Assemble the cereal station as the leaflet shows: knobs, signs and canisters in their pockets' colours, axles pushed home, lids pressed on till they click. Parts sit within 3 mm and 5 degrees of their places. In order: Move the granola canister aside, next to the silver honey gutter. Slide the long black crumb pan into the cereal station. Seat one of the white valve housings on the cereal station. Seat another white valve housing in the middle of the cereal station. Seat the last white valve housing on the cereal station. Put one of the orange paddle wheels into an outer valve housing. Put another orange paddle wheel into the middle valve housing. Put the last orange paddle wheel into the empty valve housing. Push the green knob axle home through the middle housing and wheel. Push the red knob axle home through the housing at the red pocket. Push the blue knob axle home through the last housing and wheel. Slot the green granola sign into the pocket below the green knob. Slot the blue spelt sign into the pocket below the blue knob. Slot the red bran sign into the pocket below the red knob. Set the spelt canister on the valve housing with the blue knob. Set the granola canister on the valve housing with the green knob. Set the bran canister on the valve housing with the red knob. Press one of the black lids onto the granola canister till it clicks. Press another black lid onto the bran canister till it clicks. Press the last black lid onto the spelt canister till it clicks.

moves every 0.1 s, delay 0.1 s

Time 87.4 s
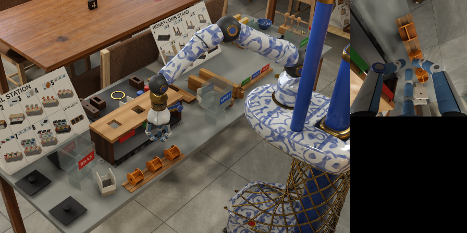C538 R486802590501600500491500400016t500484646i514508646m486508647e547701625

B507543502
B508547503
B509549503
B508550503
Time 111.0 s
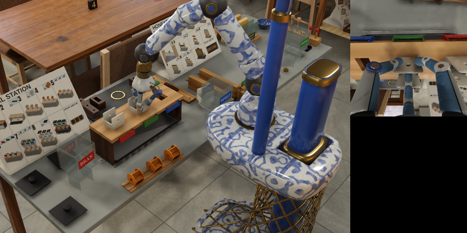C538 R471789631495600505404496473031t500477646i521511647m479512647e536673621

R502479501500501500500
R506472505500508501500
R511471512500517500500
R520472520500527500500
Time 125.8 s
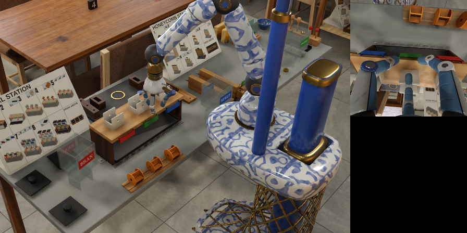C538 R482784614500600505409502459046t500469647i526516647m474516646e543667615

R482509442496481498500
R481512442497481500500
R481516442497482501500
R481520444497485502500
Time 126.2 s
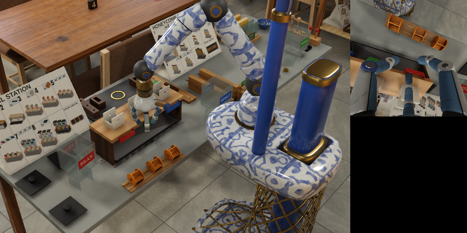C538 R475790589502600501423502436046t500469647i526516647m474516646e532674610

R482525449498491502500
R483528456
R486529466
R490529477
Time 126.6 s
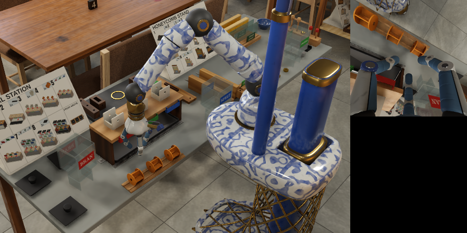C538 R468801570501600500429501430046t500469647i526516647m474516646e521684601

R494525489
R497519497
R499511500
hold
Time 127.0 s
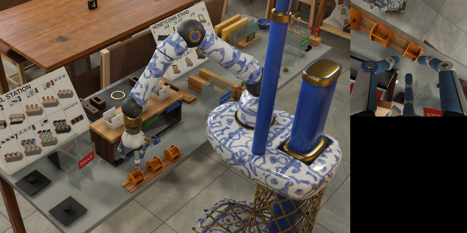C538 R467810567501600500429500430046t500469647i526516647m474516646e516689598

hold
hold
hold
R502509500
R504520500
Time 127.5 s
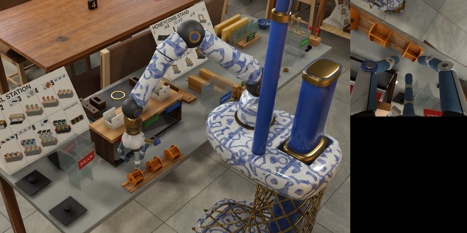C538 R467811567500600499428500430046t500469647i526516647m474516646e516690598

R504526499
R503527499
R502523500
R501518500
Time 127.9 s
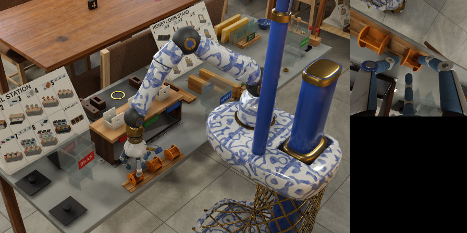C538 R468822567500600499428500430046t500469647i526516647m474516646e512696595

R500511500
hold
hold
hold
Ri494496502m506496502
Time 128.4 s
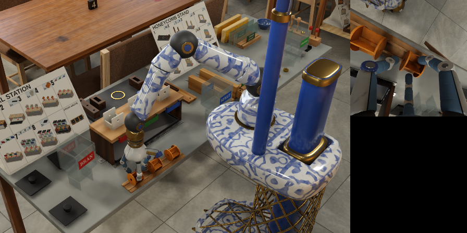C538 R468825567500600500428500430046t500469647i526516647m474516646e510698595

hold
Ri494496501
Ri491495499m509495499
Ri490494498m510494498
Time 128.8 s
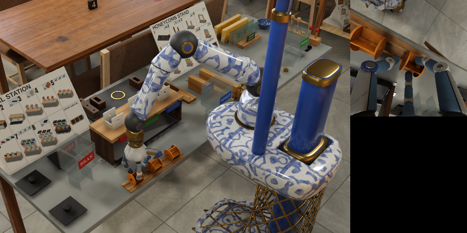C538 R468825567500600500428500430036t500469647i520512648m480512648e510698595

Ri490494498m510494498
Ri490494497m510494497
Ri490494496m510494496
Ri490495496m510494496
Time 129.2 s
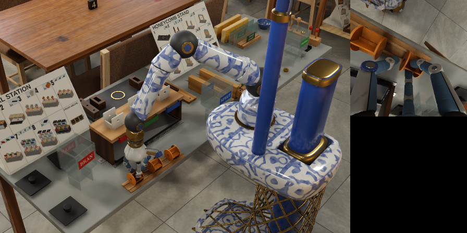C538 R468825567500600500428500430021t500469647i511505646m489505646e510698595

Ri488495495m511495495
Ri489497495m511497495
Ri489498495m511499495
R500498501i489499495
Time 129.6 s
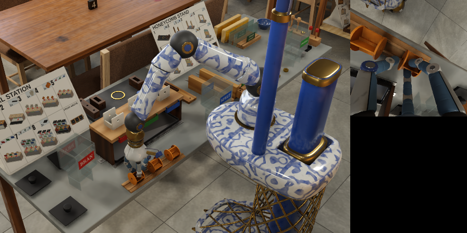C538 R468825567500600499428500430019t500469647i511502647m489502646e511698595

R500489501
R500477500500502500500
R499464502500508500500
R498454506500515500500
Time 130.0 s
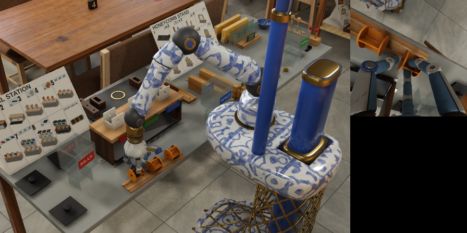C538 R468816567500600499425500434019t500469647i511502647m489503646e514692596

R495446513500524500500
R491444520500532499500
R486447527500537499500
R483452532500539500500
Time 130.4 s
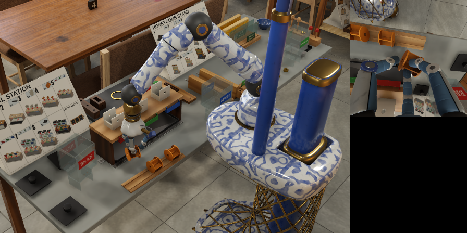C538 R464793575500600500404500471019t500469647i511502647m489503646e524680599

R481456535499539500500
R480458537499539500500
R479461540500539500500
R478465542501537500500
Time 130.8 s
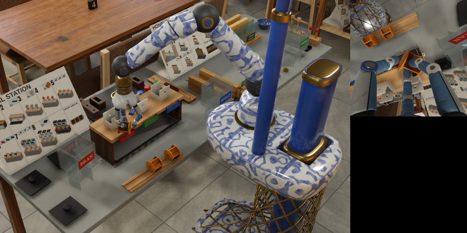C538 R455775590499600499404500529019t500469647i511502647m489503646e528676603

R477474542501532500500
R477483540501526501500
R481494534501519501500
R485502526501514501500
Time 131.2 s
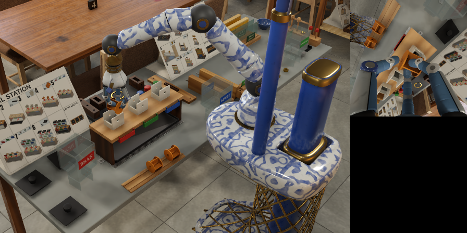C538 R445767606499600500423499563019t500469647i511502647m489503646e524680606

R490510516501508501500
R495513508
R499508503
hold
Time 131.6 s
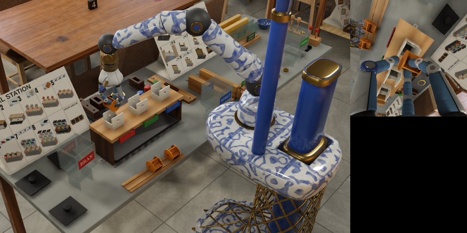C538 R442771611498600501427498569019t500469647i511502647m489503646e521683608

hold
hold
R501501498
R502502497500500499500
R502503496501501499500
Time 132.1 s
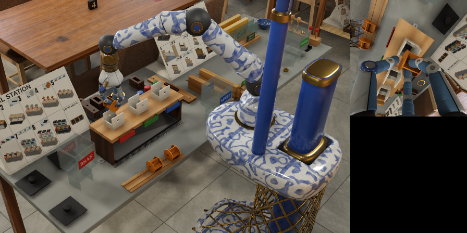C538 R443772611498600501427498569019t500469647i511502647m489503646e521683607

R502504496501501499500
R502504497501500499500
R501504499
R500505499500500499500
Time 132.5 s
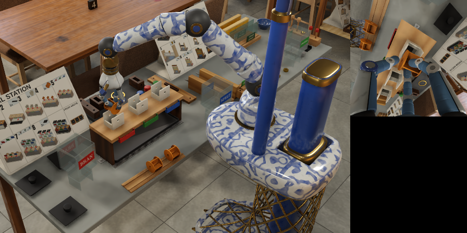C538 R444773609500600502428498569019t500469647i511502647m489503646e521683606

R500505500
R500505500
R500505500
R500505500
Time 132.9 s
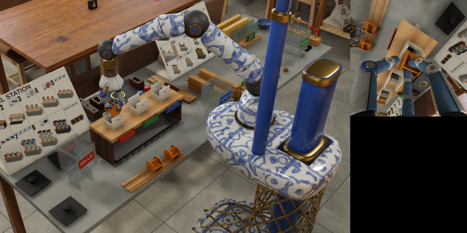C538 R444776609501600502428499569019t500469647i511502647m489503646e520685606

R500505500
R500505500
R500506500
R500506500
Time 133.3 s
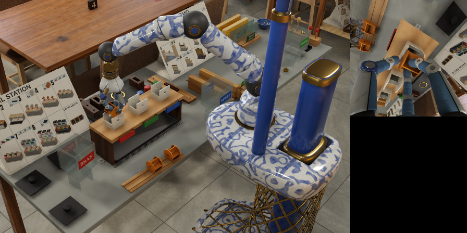C538 R443778609500600502428499569019t500469647i511502647m489503646e519685606

R500505500
R501505500
R501505500
R500505500
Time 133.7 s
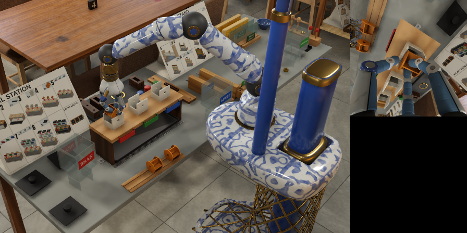C538 R444780609501600502428499569019t500469647i511502647m489503646e519686606

R500505500
R500505500
R500505500
R500505500
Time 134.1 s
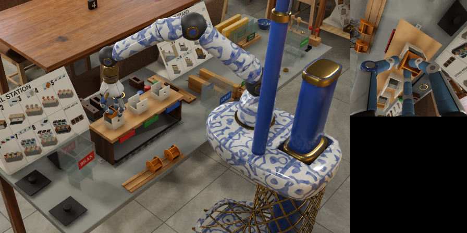C538 R443783609501600502428499569019t500469647i511502647m489503646e518687606

R500506500
R500506500
R501505500
R501505500
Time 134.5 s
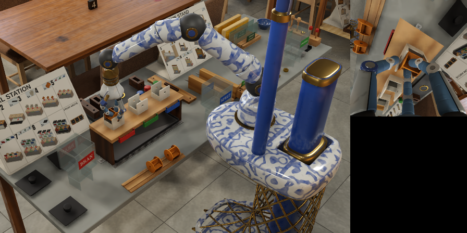C538 R443785609501600502428499569019t500469647i511502647m489503646e517688606

R500505500
R500504500
R500502500
hold
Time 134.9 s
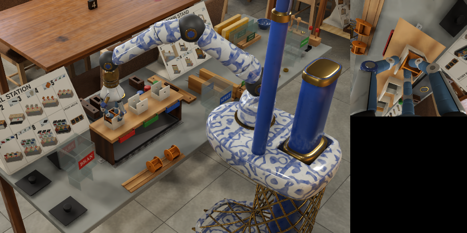C538 R443787609501600502428499569019t500469647i511502647m489503646e517688606

hold
Ri491499496m509499496
Ri496500498m504500498
Ri501500500m499500500
Rt500499500i501501500m499501500
Rt500497500i502501500m498501500
Rt500496500i503502500m497502500
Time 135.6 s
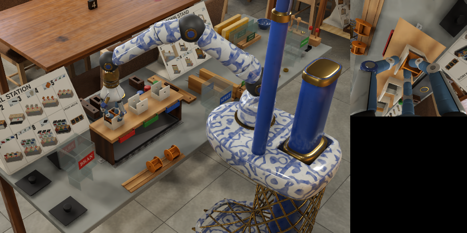C538 R443787609501600502428499569022t500468647i511503647m488504646e517688606

Rt500495500i506504500m494504500
Rt500493500i513510500m487510500
Rt500496500i514511500m487510500
Rt500499500
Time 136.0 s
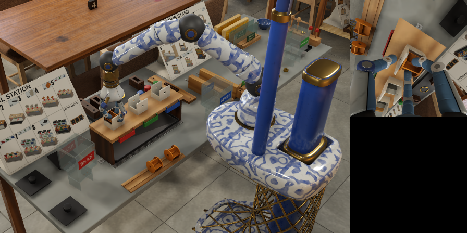C538 R443787609501600502428499569042t500461647i521511646m478511646e517688606

Rt500502500m495504500
Rt500504500i502502500
Rt500505500
Rt500505500
